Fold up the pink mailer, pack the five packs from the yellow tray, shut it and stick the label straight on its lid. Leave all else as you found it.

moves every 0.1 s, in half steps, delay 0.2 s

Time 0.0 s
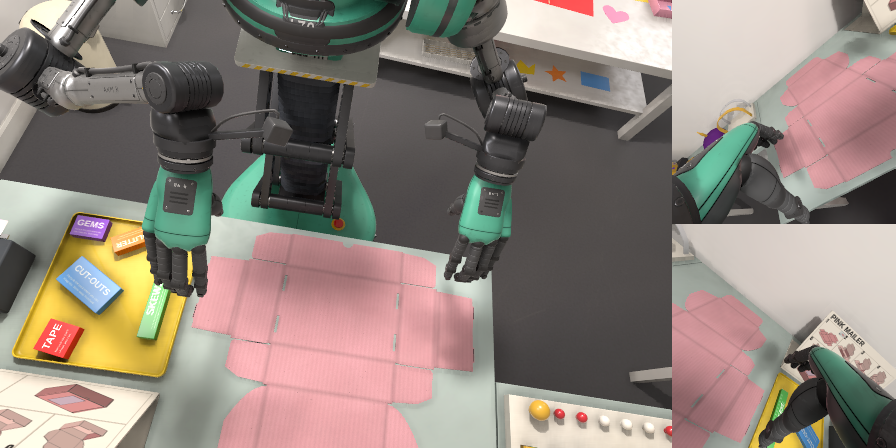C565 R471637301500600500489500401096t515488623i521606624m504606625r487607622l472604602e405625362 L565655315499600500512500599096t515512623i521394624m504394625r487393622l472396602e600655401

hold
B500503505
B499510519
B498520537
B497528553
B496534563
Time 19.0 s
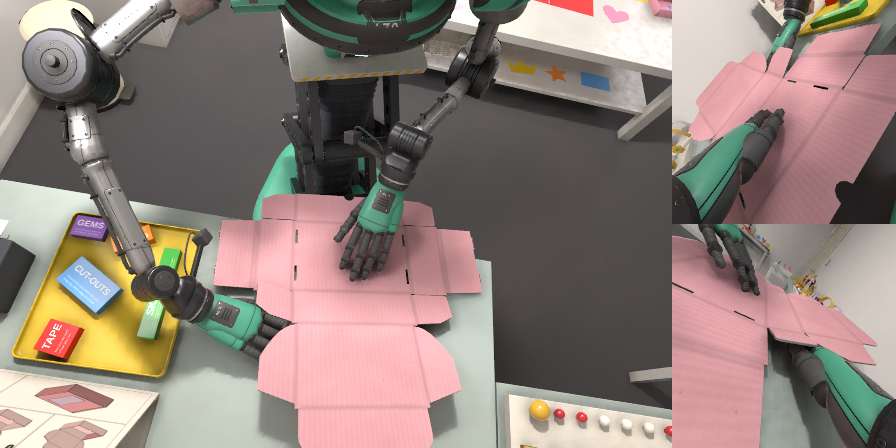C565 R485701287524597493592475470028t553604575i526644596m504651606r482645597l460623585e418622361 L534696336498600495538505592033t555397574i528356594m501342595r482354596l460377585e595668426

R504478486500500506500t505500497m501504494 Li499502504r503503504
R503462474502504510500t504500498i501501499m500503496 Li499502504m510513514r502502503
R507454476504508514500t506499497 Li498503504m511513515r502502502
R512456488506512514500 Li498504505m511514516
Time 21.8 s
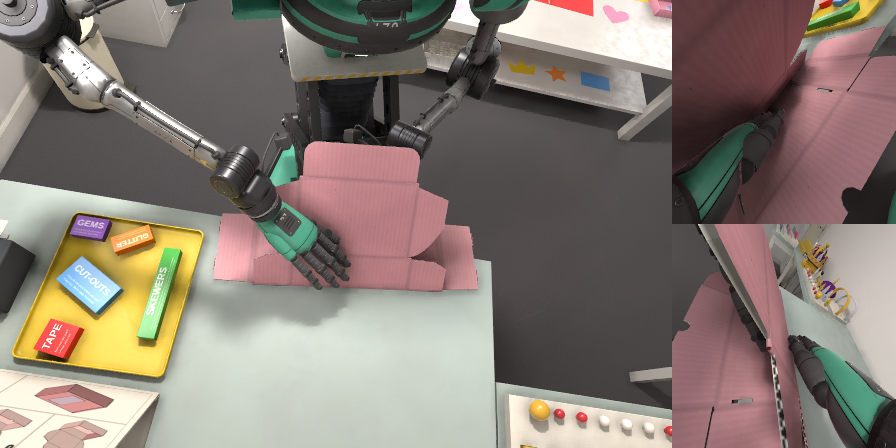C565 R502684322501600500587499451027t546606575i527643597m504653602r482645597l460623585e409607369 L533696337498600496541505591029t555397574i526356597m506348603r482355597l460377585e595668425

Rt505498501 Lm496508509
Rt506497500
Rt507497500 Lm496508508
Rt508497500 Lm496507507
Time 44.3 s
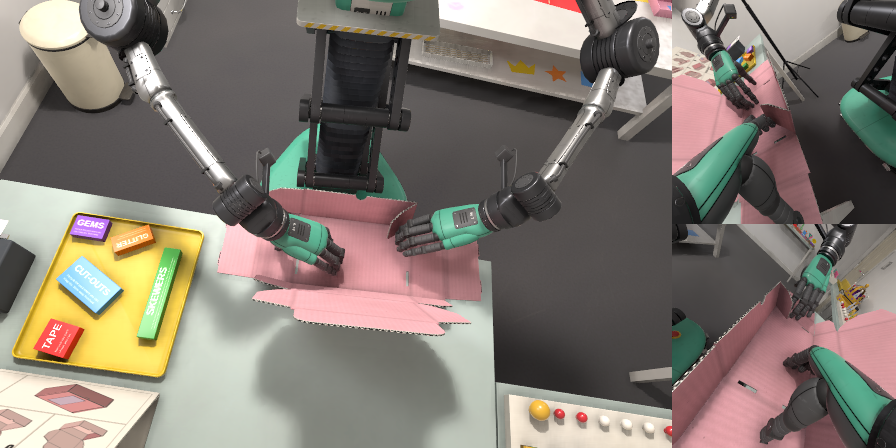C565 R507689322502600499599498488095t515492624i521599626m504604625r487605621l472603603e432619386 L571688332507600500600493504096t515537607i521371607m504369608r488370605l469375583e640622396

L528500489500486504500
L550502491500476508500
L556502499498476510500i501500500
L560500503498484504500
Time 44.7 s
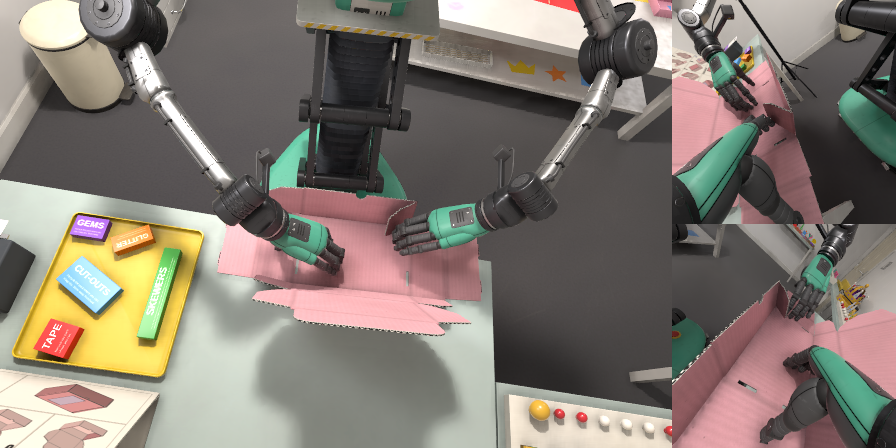C565 R507689322502600499599498488095t515492624i521599626m504604625r487605621l472603603e432619386 L572688331506600500600494506096t515537607i521369607m504369608r488370605l469375583e639622395

L564494499500494496500
L564486485502508488500i500501500
L563478465504514484500
L567474443504512484500
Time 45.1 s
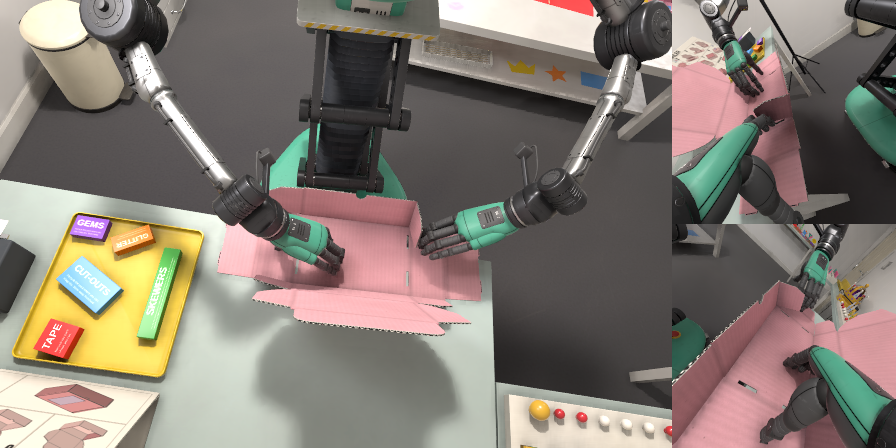C565 R507689322502600499599498488095t515492624i521599626m504604625r487605621l472603603e432619386 L584687331505600500599495515096t515537607i521370607m504369608r488370605l469375583e645618402

L569474425504506486500
L552482409502502490500
L530492397500502492500
L506504390500504492500
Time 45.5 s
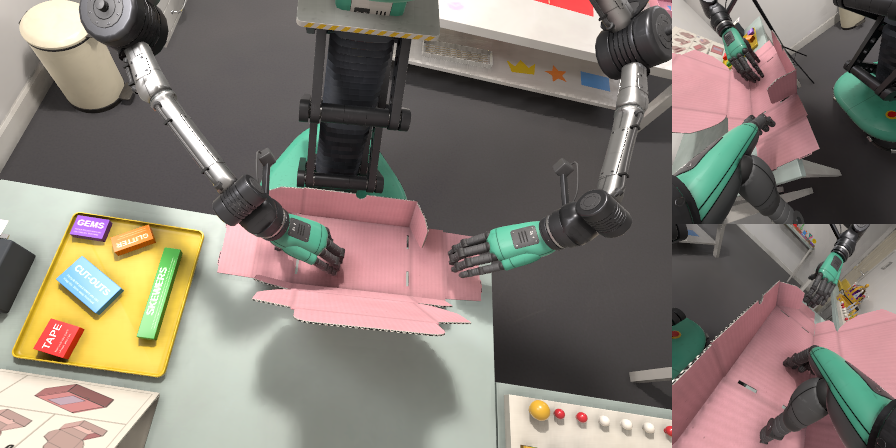C565 R507689322502600499599498488095t515492624i521599626m504604625r487605621l472603603e432619386 L598683319515599501599485508096t515537607i521371607m504369608r488370605l469375583e643616395

L484510390500504494500
L460512411500504496500
L443514439
L432514479
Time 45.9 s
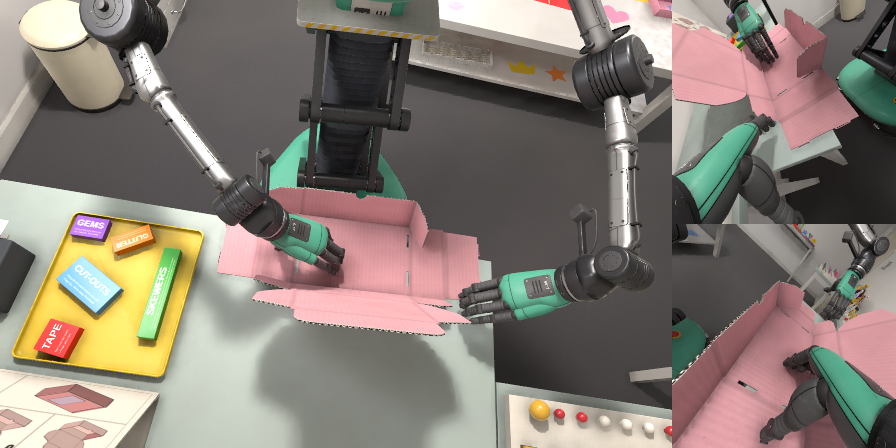C565 R507689322502600499599498488095t515492624i521599626m504604625r487605621l472603603e432619386 L599683297519598502598481506096t515537607i521371607m504369608r488370605l469375583e627617377

L434516515498498500500
L459518549498496502500i503492496e543524541
Rm499507500 L487516566498496506500i504489494e567522559
L497514576500494510500i505486492
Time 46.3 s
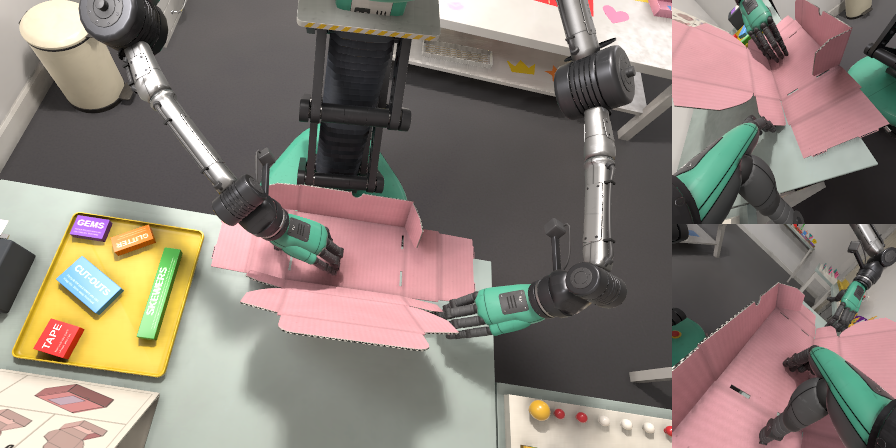C565 R506689322502600499599498489092t515491624i521599626m505597625r487605621l472603603e431619386 L588686295519598501598481508096t515537607i516380612m503369608r488370605l469375583e617617371

Rm499507500 L489514578500490510500i506485491m504501501
L477508570498486510500i506485490
L465506565498482510500i505486490m501501500
L459504557500478510500m499500500
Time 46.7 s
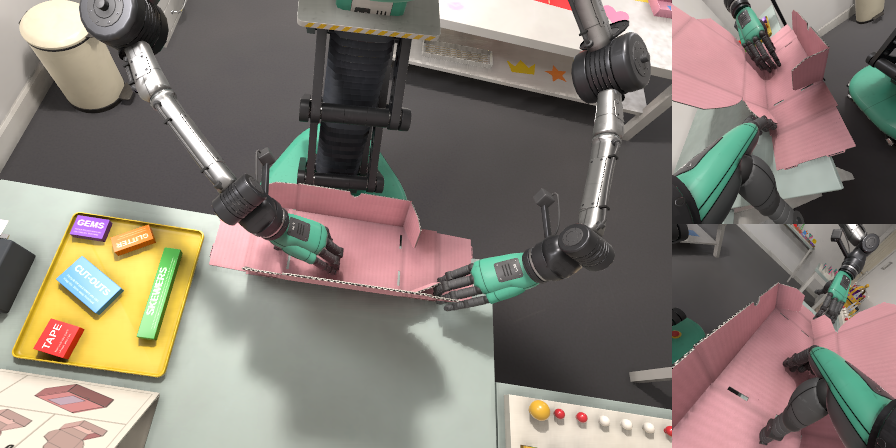C565 R506689323501600499599498488093t515491624i520599626m504598625r487605621l472603603e431619386 L588687309512599501598488515096t515537607i522372609m504369608r488370605l469375583e631621384

L457502551500478508500i500497497
Rt500499500 L455502541498476508500i500501500
L453502535498476506500i499503502
L453502529498476506500i499504503
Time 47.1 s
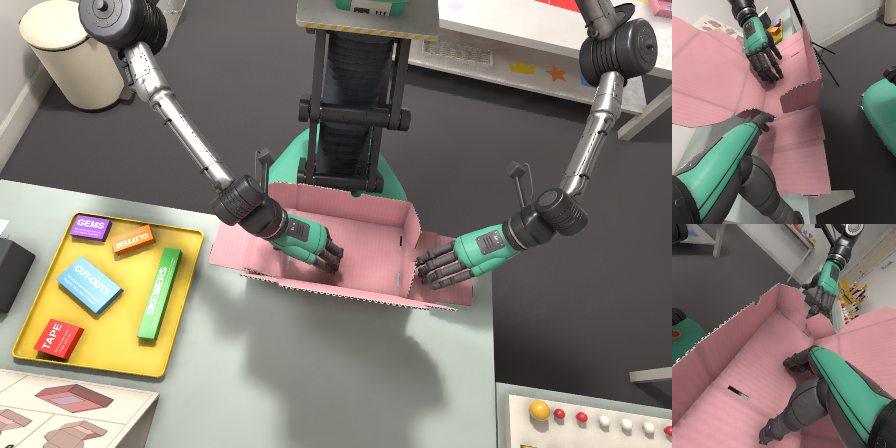C565 R506689322501600499599498488093t515491624i520599626m504599624r487605621l472603603e431619386 L579688321505600501595494529096t515537607i524362601m504369608r488370605l469375583e639622395

L450504525498476506500i499504503
L452506519498476504500i499503502
L454506515498476504500i499503502
L458504507500476502500
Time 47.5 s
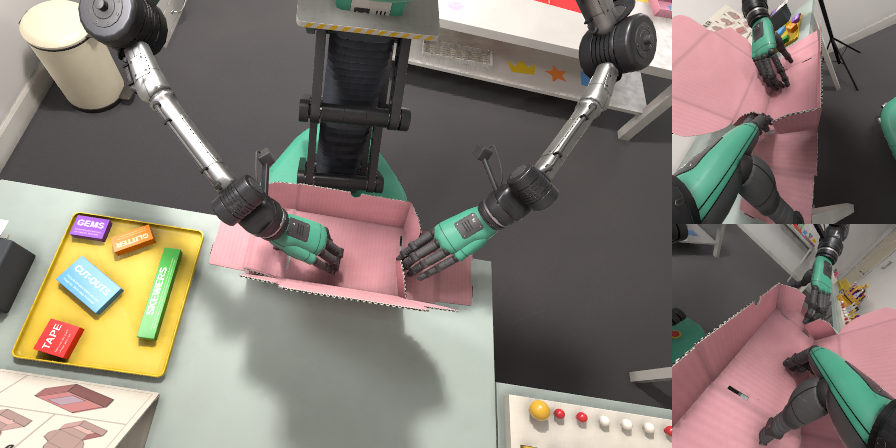C565 R506689322501600499599498488093t515491624i520599626m504599624r487605621l472603603e431619386 L569688327501600500589499546096t515537607i522368605m504369608r488370605l469375583e641623400

L460506503500476500500
L464506499500478500500
L470504499500482500500
L484502498500490500500m501500499
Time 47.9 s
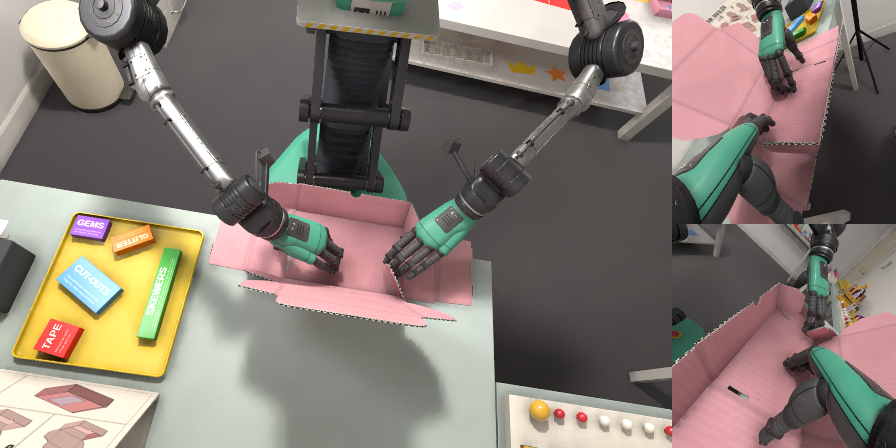C565 R506689322501600499599498488093t515491624i520599626m504599625r487605621l472603603e431619386 L561689328500600500580500560096t515537607i522370606m504370609r488370605l469375583e638627401

hold
hold
L502500498500500500500
Lm500499500
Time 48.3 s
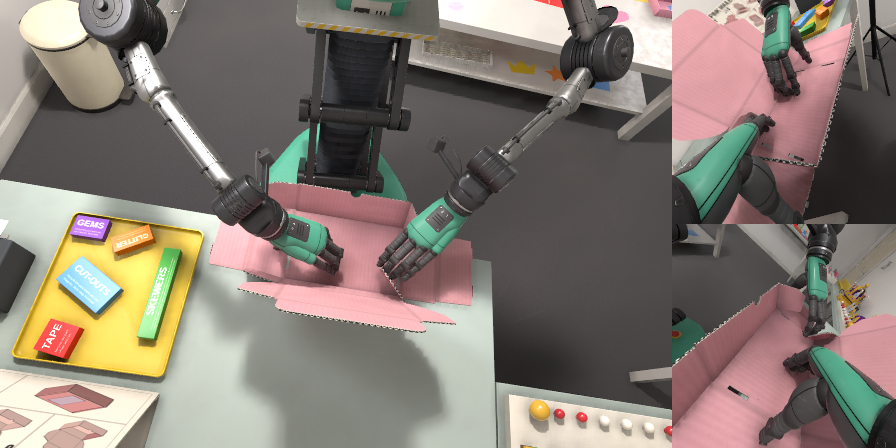C565 R506689322501600499599498488093t515491624i520599626m504599625r487605621l472603603e431619386 L558689328500600500576500565096t515537607i521370606m504370608r488370605l469375583e636630401

L504500498500502500500
L514500498500510500500
L528498497500518500500m500499500
L540496497500524500500
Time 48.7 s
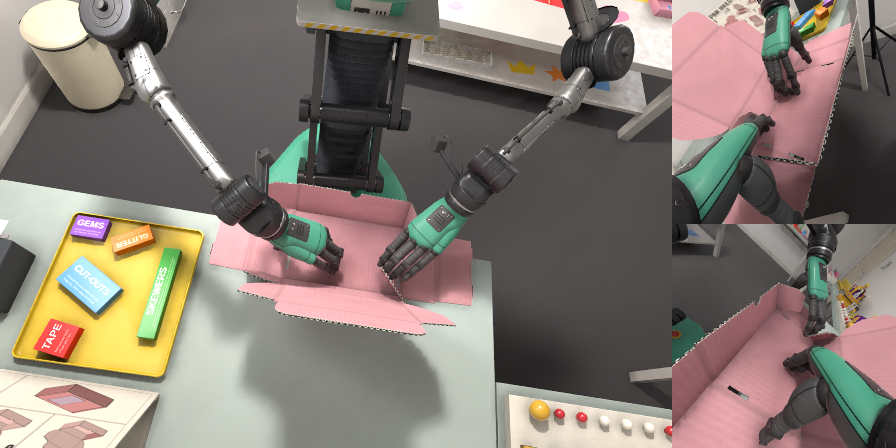C565 R506689322501600499599498488093t515491624i520599626m504599625r487605621l472603603e431619386 L558689328500600500576500565096t515537607i521370606m504370608r488370605l469375583e636630401

L546496497502528500500
L550496489502530498500
L552496479502528496500
L554496473504528496500
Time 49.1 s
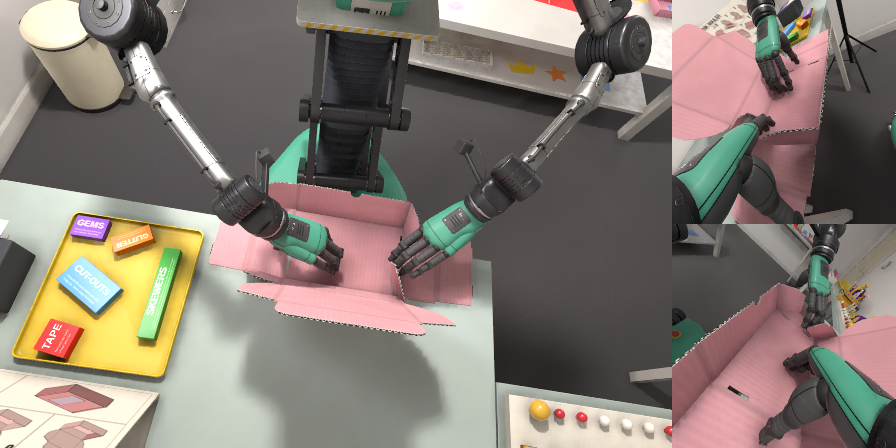C565 R506689322501600499599498488093t515491624i520599626m504599625r487605621l472603603e431619386 L566688328500600500586500550096t515537607i521370606m504369608r488370605l469375583e640625401

L559496471504526496500m500501500
L572500477500518500500e510482492
L582504492498506504500
L582504524494492512500
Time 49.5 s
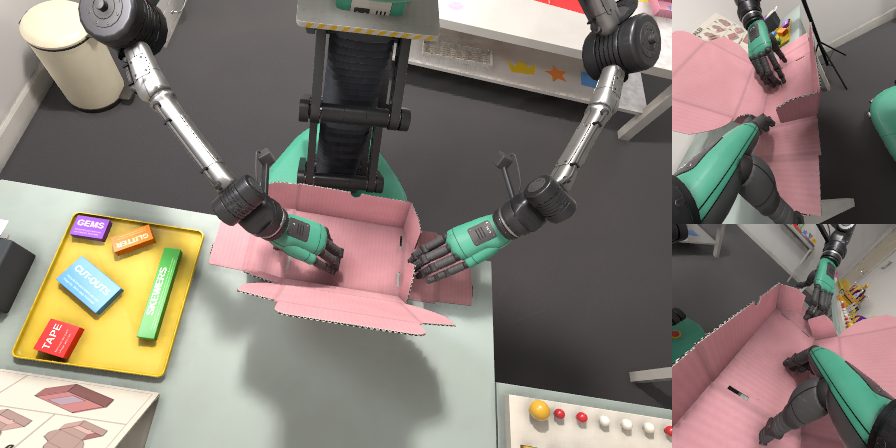C565 R506689322502600499599498488093t515491624i520599626m504599624r487605621l472603603e431619386 L578688323503600501594497533096t515537607i521370606m504370608r488370605l469375583e641622398

L573502555490482520500
L561500579488476522500
L548500587488476524500
L533500573492480520500
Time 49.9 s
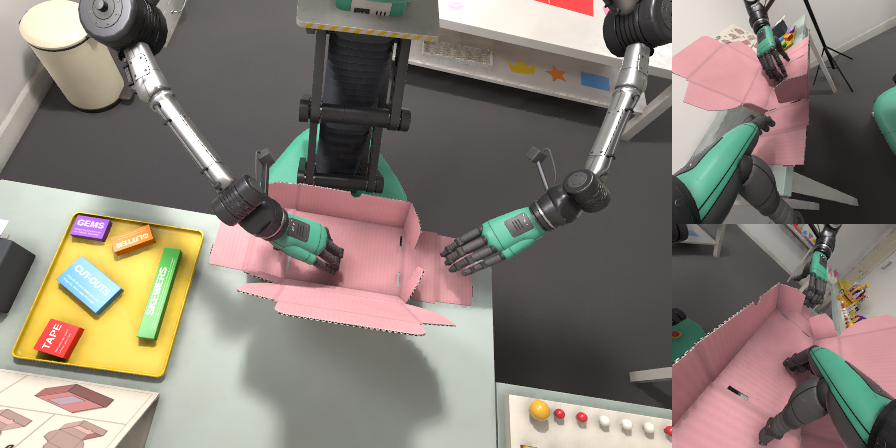C565 R506689322502600499599498488093t516490624i520599626m504599624r487605621l472603603e431619386 L594688329493600495592508539096t515537607i521370606m504370608r488370605l469375583e649615407

L525500556494484516500
L521500544494488512500
L521500542494488512500
L515502534496490510500
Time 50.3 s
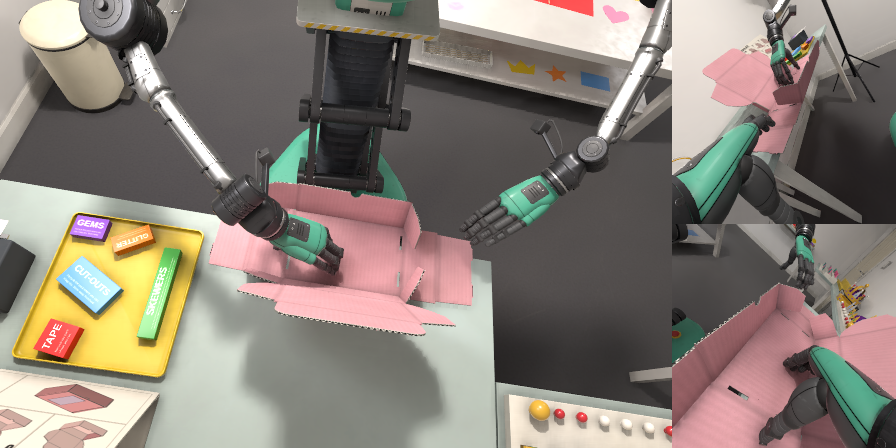C565 R506689322502600499599498488093t515490624i520599626m504599624r487605621l472603603e431619386 L601687342481597487583522551096t515537607i521370606m504370608r488370605l469375583e657600420

L510502526498492506500e506476512
L508500518498494506500e502496522
L508500520498496506500
L510500518498496504500
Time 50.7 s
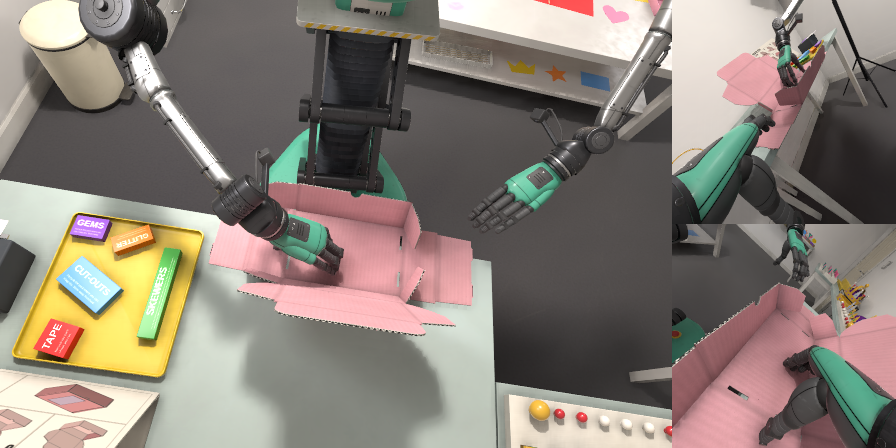C565 R506689322501600499599498488093t515490624i520599626m504599624r487605621l472603603e431619386 L603687349477596483578528555096t515537607i521370606m504370608r488370605l469375583e659591423

L508500512498496502500
L506500504
hold
hold
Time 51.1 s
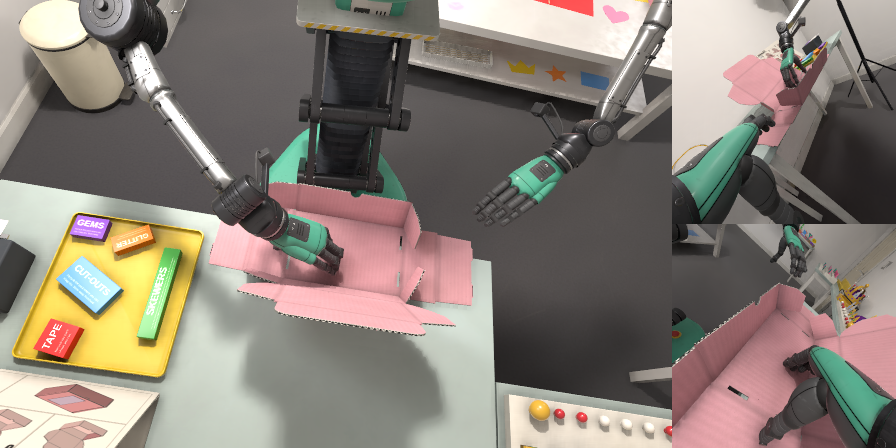C565 R506689322501600499599498488093t515490624i520599626m504599624r487605621l472603603e431619386 L605687352475595481576532557096t515537607i521370606m504370608r488370605l469375583e659593430

hold
hold
L504522510496498504500
L508548520492494510500e481566548
L508572526486490516500e455614579
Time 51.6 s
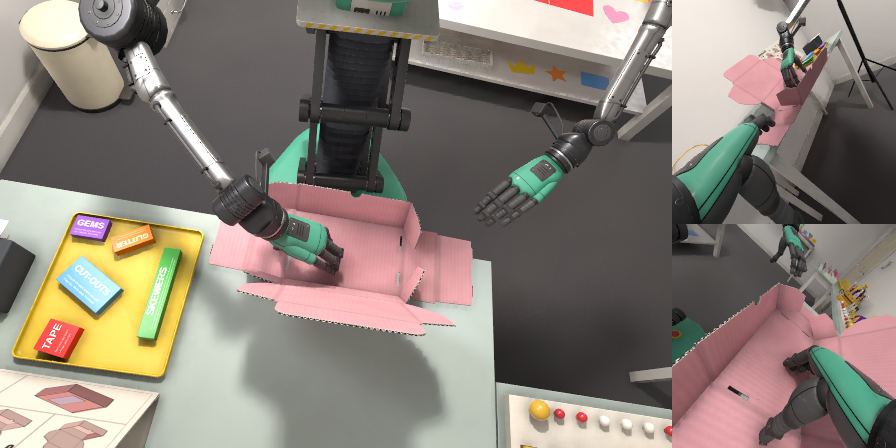C565 R506689322501600499599498488093t515490624i520599626m504599624r487605621l472603603e431619386 L605687352475595481576532557096t515537607i521370606m504370608r488370605l469375583e659593430

L502584522484490520500e431638581
L496586512486492518500e419632557
L492578496490494514500e420612525
L484560478492496510500e432586501
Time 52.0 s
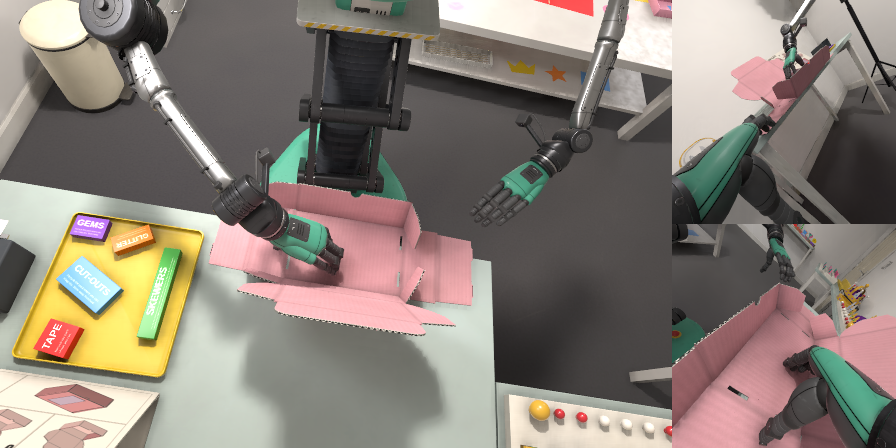C565 R506689323501600499599498488093t515490624i520599626m504599624r487605621l472603603e431619386 L606702356465589470568546558096t515537607i521370606m504370608r488370605l469375583e651613443

L473544468494496506500
L463522459
L457502453
L459482457500500500500
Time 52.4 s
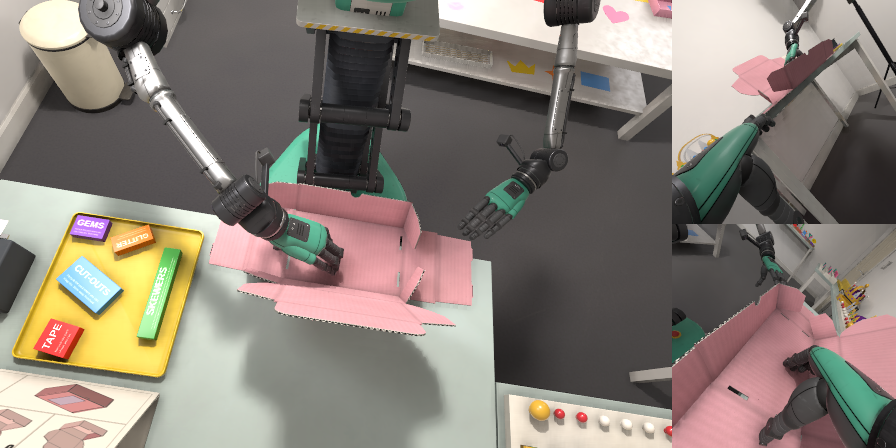C565 R506689322502600499599498488094t515490624i520599626m504599624r487605621l472603603e431619386 L601713352460585464563553557096t515537607i521370606m504370608r488370605l469375583e637632444

L467468469500502500500
L478452482500504500500
L484442492500506498500
L488438496502510496500m499499500e544452489
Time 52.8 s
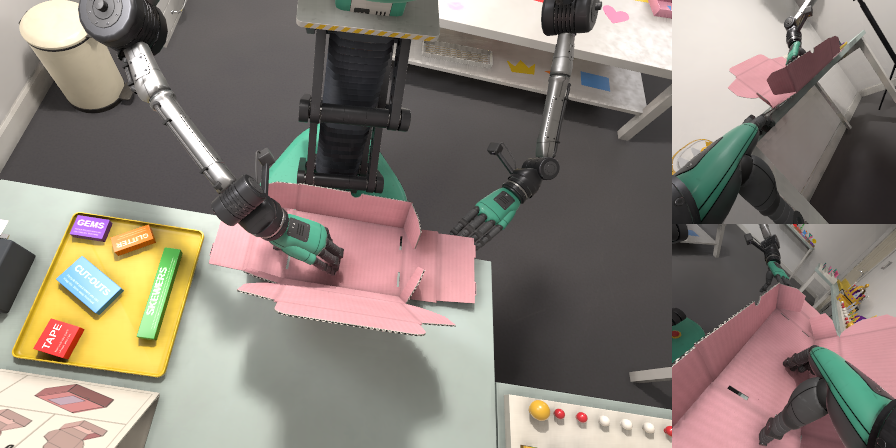C565 R506689322502600499599498488094t515490624i520599626m504599624r487605621l472603603e431619386 L594709344460585465563553556096t515537607i521370606m504370608r488370605l469375583e636635440

L486438494506514494500
L484440490506518494500m499498499
L484446490506518492500
L486458488506520494500m500498498
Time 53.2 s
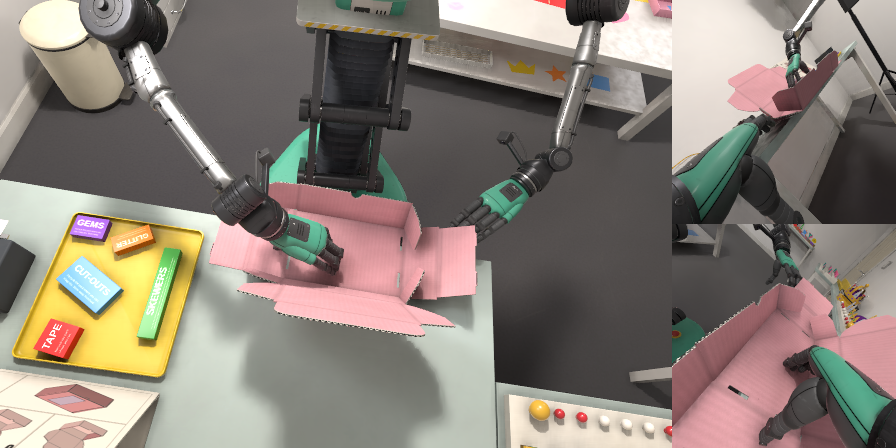C565 R506689322501600499599498488094t515490624i520599626m504599625r487605621l472603603e432619386 L591696343461587470569550552096t515537607i521370606m504371609r488370605l469375583e644626438

L490468486504522494500
L492476484504522496500m501498499
L492478484504520494500
L490478484504520494500m500500501
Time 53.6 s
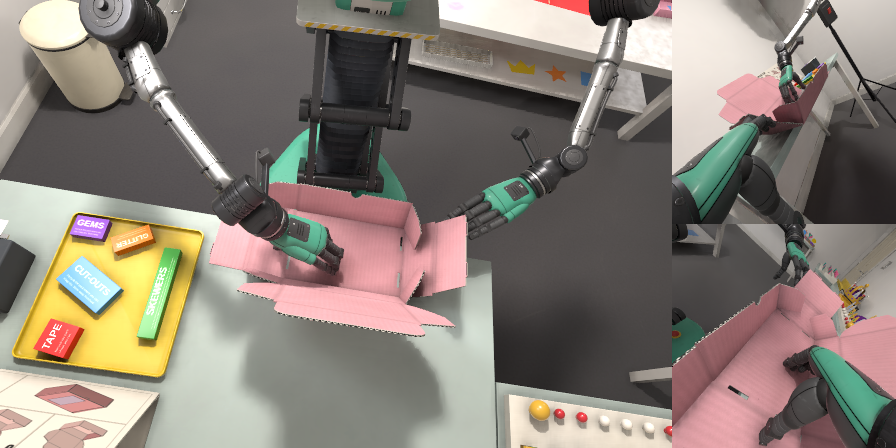C565 R506689322501600499599498488094t515490624i520599626m504599624r487605621l472603603e432619386 L588688342461589478579545543096t515537607i521372608m504369607r488370605l469375583e650618430

L486478486502520494500i499497499m500501501
L476482486502520494500
L466486489504516494500i499497498m500501500
L460492493504512496500
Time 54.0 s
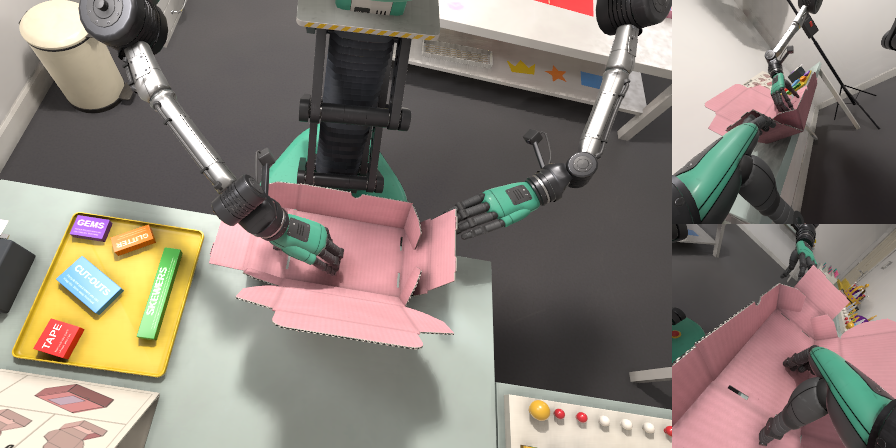C565 R506689322501600499599498488094t515490624i520599626m504599624r487605621l472603603e431619386 L585684339462591485586541532096t515537607i521371608m504369608r488370605l469375583e651617423

L460498497502506498500i500498498
L472500499
Li501499499
hold
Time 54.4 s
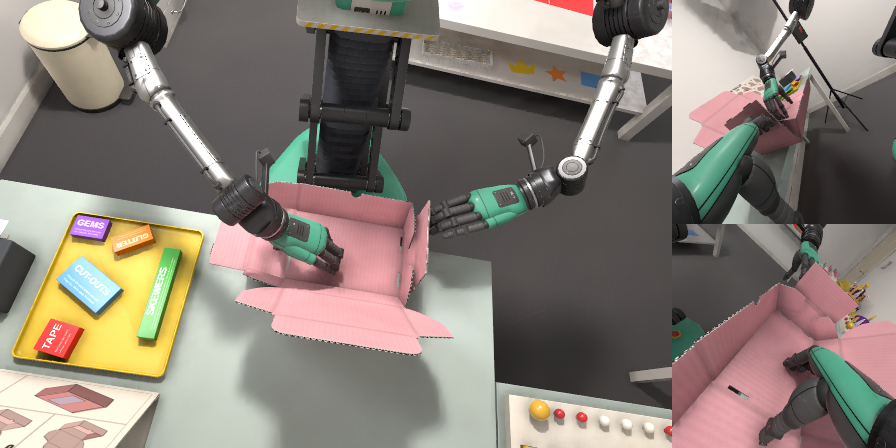C565 R506689322501600499599498488094t515490624i520599626m504599624r487605621l472603603e431619386 L578683338464593490589538526096t515537607i520369606m504370608r488370605l469375583e649619417

Li501499500
hold
Li502499500
L500502500
Li501500499
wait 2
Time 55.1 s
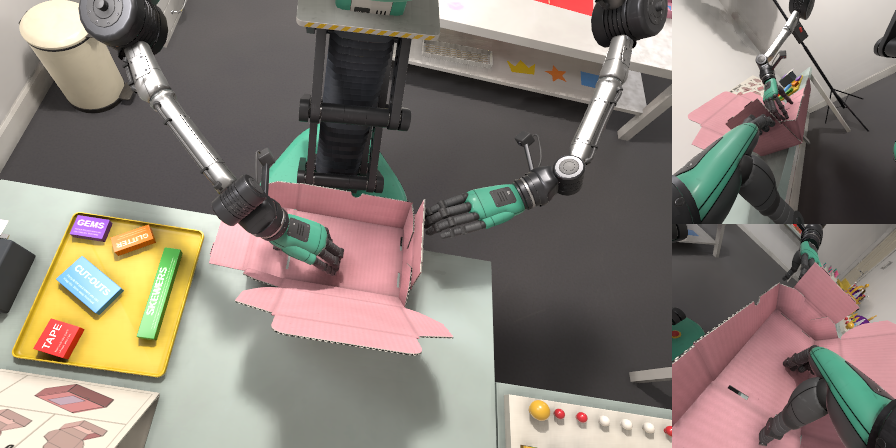C565 R506689322501600499599498488094t515490624i520599626m504599624r487605621l472603603e431619386 L577683338463592489589538526096t515537607i521369607m504370608r488370605l469375584e649619417

Li501500500
L504502502
L518498510500494500500e516476512
L536494523500484498500i501500501
L547490543502478496500
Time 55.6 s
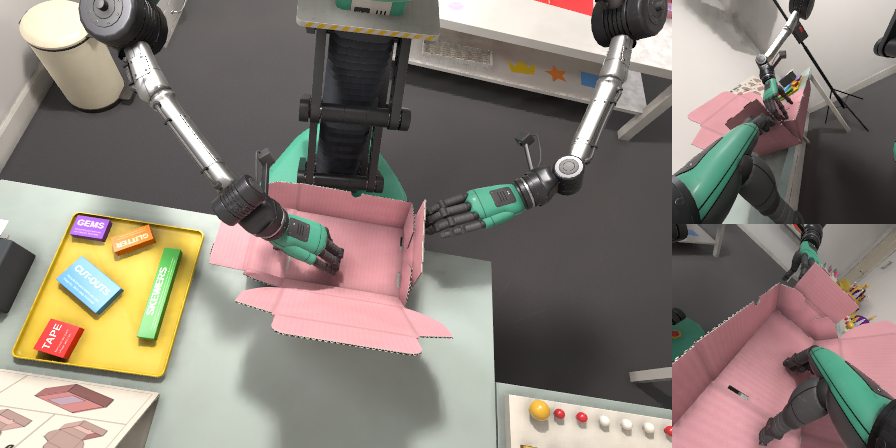C565 R506689322501600499599498488094t515490624i520599626m504599624r487605621l472603603e431619386 L577683338463592489589538526096t515537607i521370606m504370608r488370605l469375584e649619418

L545486559502478496500i501500500e543396539
L527490552502484496500e532402515
L509496536502492496500i499500500e518430496
L502496524502496496500e510446484
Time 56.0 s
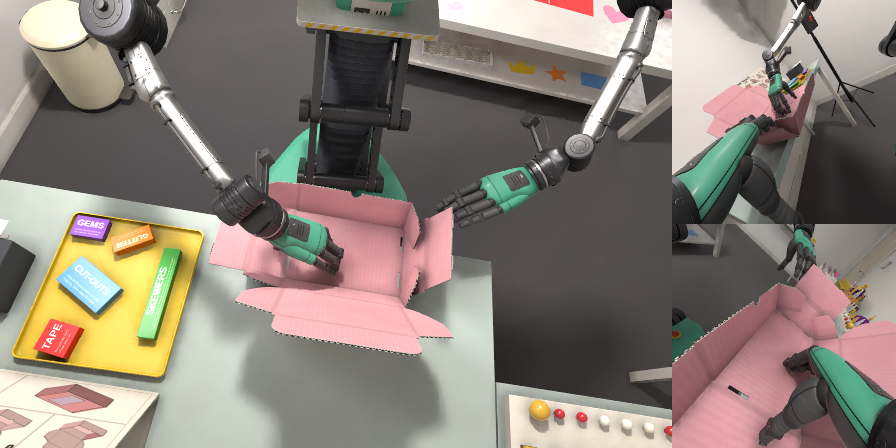C565 R506689322501600499599498488094t515490624i520599626m504599624r487605621l472603603e431619386 L586681346467593485585536538096t515537607i522370607m504370608r488370605l469375584e656604424

L496498524502496498500e508460494
L494498526504498498500e502494520
L501500528504496496500e499512544
L508500526502494494500e499506544
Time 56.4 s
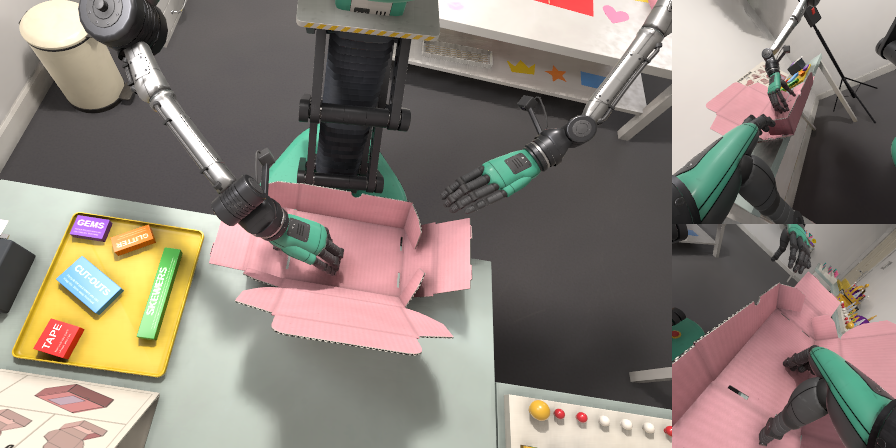C565 R506689322502600499599498488094t515490624i520599626m504599624r487605621l472603603e431619386 L587680353470594485584533543096t515537607i521370607m504370608r488370605l469375584e659592423

L507496530502494494500e497502546
L503498538504494494500e497500554
L503498532
L502500516502498498500
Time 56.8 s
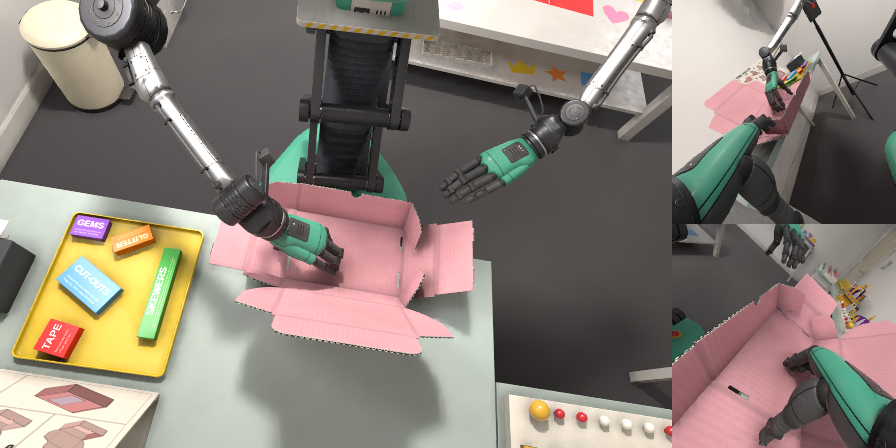C565 R506689322501600499599498488094t515490624i520599626m504599624r487605621l472603603e431619386 L588680359474595485583530546096t515537607i521370607m504370608r488370605l469375584e659593432

hold
hold
hold
hold
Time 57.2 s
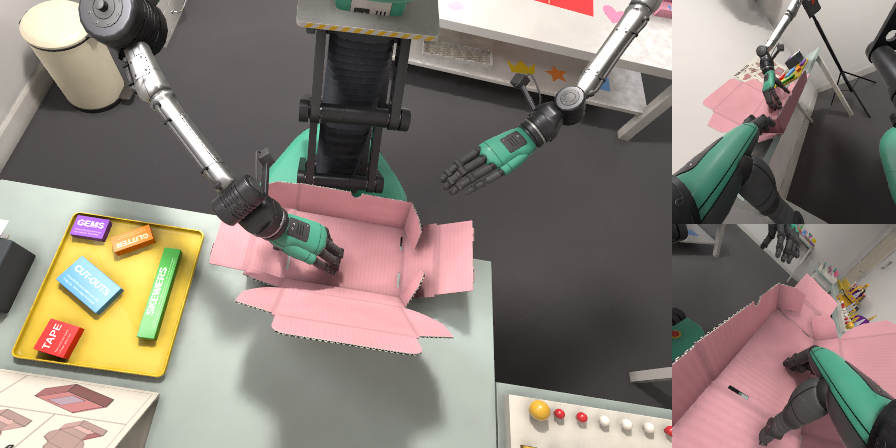C565 R506689322501600499599498488094t515490624i520599626m504599624r487605621l472603603e431619386 L588679363476596486583528548096t515537607i521370607m504370608r488370605l469375584e658593438

R500514502e510492496 L500502498e502492490
Re514486498 Le502484484
Re518482500 L500500498e502480482
Re518484500 Le500484486
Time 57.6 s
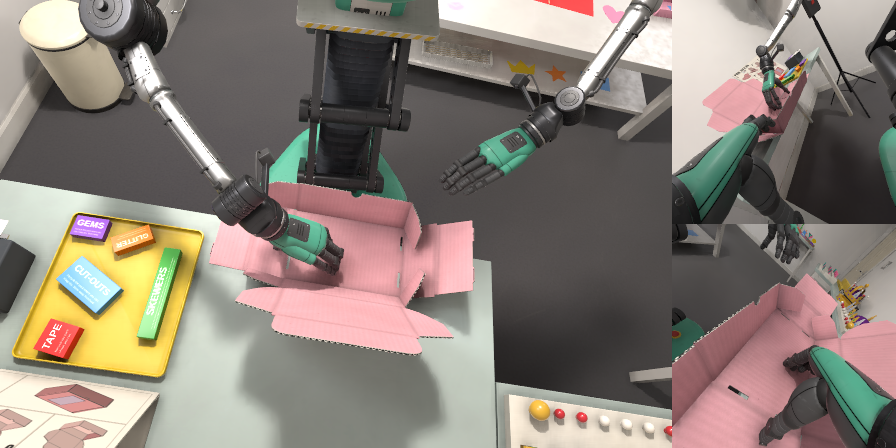C565 R506689322502600499599498488094t515490624i520599626m504599624r487605621l472603603e432619386 L588679363476596486583528548096t515537607i521370607m504370608r488370605l469375584e658593437

R498512504e516484500 L500500498e500488490
Re514488500 L500498498e498492496
hold
hold
